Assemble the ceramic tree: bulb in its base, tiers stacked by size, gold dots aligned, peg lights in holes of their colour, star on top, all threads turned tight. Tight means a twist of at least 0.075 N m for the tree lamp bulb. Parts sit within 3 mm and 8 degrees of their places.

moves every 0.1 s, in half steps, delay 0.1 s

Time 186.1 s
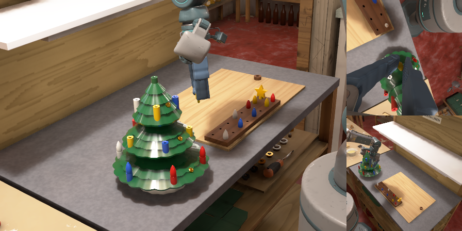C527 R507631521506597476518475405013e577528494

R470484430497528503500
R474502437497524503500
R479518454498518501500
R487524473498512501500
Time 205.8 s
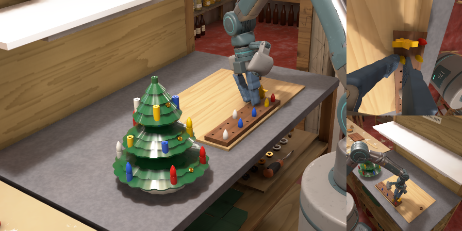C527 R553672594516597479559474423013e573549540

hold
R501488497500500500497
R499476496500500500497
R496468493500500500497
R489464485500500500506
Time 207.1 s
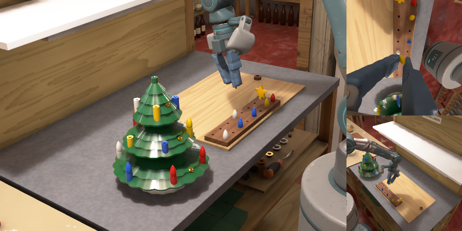C527 R532643570517597481562475425013e572535514

R430430425498496501500
R429432426498496501500
R427432428499496503500
R427432428501496502500
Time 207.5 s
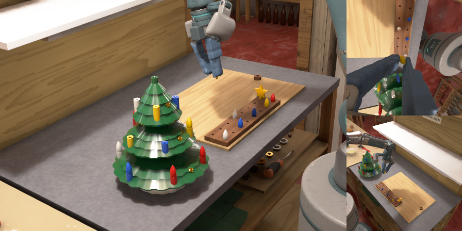C527 R517628554518597482564475427013e571532505

R427436427
R424440423498496501500
R423444421
R424450417498496501500
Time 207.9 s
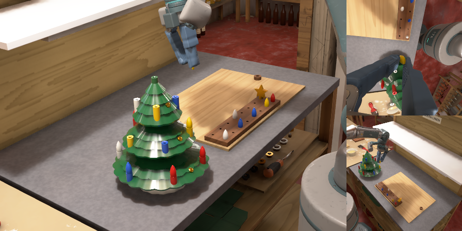C527 R502616540518597483566475429013e568532500

R426458412499496503500
R428466410499496503500
R428472405498496501500
R428484405498496501500
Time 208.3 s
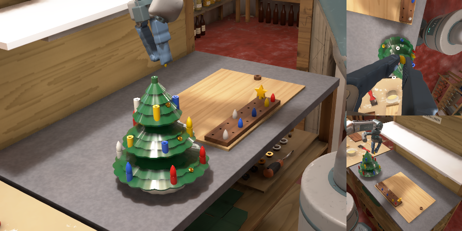C527 R483606519518597484569476432013e559534494

R434506410496496501500
R442528415
R453558431498498501500
R465584448498498501500
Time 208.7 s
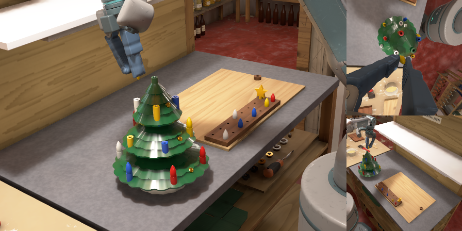C527 R469609500519597483570474434013e548539490

R479596467
R490592482499500503500
R498570494
R501546497
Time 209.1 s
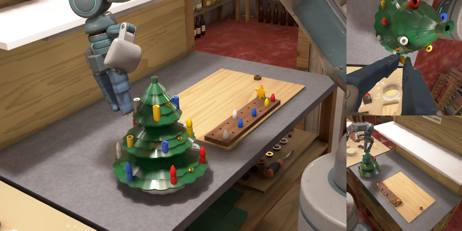C527 R465627494520596483571473435013e543542489

R504524499
R504510499
hold
hold
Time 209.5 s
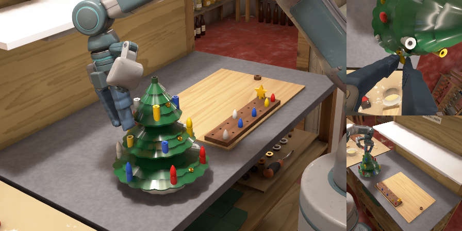C527 R464634493519597482571474434013e542543489

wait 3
R505496503
hold
hold
R504498499
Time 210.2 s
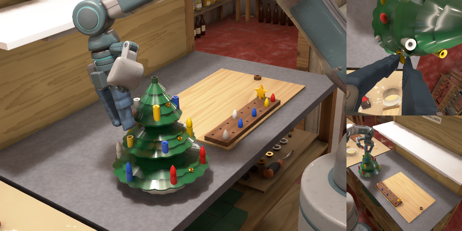C527 R465634494519597482571474434013e542543489

hold
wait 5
R504506501
R504514501
R504518501
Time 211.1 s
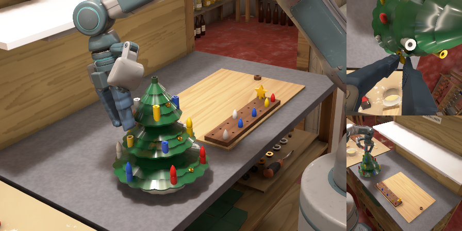C527 R465636494519597483571474434013e542543489

R503518501
R503516501
R502512499
R504508499
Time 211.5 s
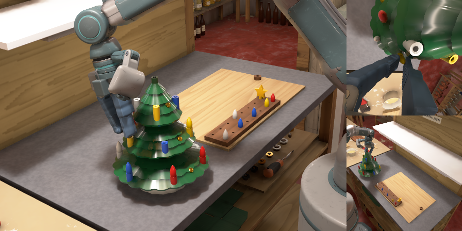C527 R465639494519597482571474434013e541544490

hold
hold
R503496501
R503496501500500500510
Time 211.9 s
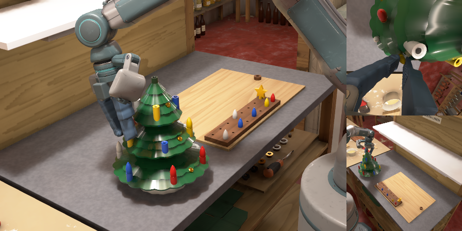C527 R465641494519597483571474434012e541544490

R502496499500500500508
hold
R504498499
R504496501
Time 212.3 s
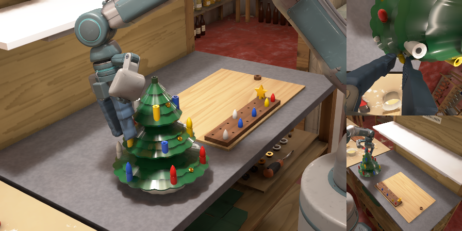C527 R465641494519597482571474434020e541544490

R504486499
R504472499
R504450499
R505432503
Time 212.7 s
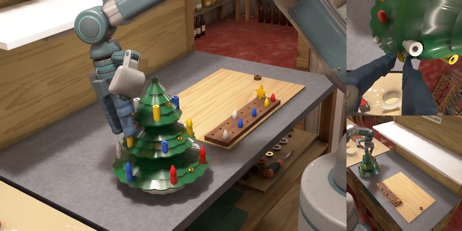C527 R465637494519597483571474434021e542543489

R507418521500498500500
R508416546500496500500
R511430576500494500500
R518454597500492500500
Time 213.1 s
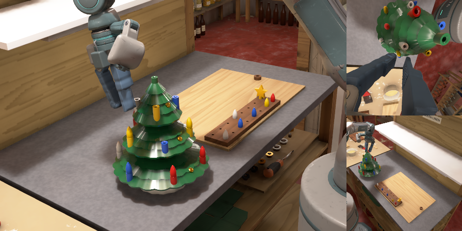C527 R466620501519597483572475436020e546541492

R539482603499492498500
R560504597501492497500
R581524584502494499500
R597538570502494499500
